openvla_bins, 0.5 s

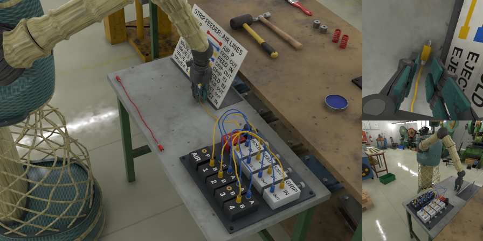R 79 -109 1976, -2 72 70, 92 -26 29, 23. Base. Camera 2052, 0 -73 -69

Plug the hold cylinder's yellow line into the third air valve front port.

128 135 136 128 128 128 52 128 128 128
